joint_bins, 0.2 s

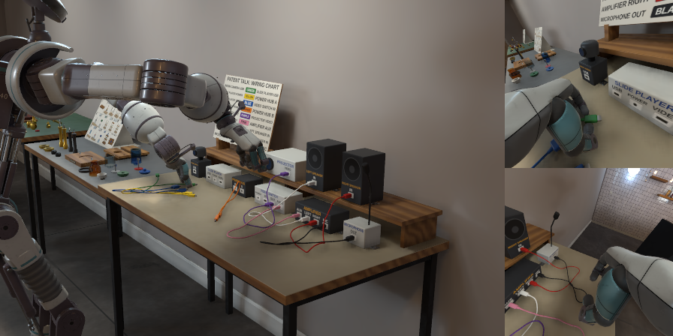R joints 128 77 -126 122 -129 94 -36, 578 -513 1037, 25 0 -97, -1 -100 0, 20, tips 24 30 133, 25 86 135, 9 54 93. L joints 97 31 -121 99 -144 80 -17, 718 156 799, 33 -15 -93, -41 -91 0, 10, tips 25 -36 133, 26 -79 135, 9 -54 93. Torso joints 524. Base. Camera -581 -2102 1571, 57 78 -26, 81 -59 0

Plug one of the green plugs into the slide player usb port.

128 128 128 128 128 128 128 43 128 128 128 128 128 128 128 128 128 128 128 128 128 128 128 128 14 128 128 128 128 131 128 128 128 128 128 128 128 128
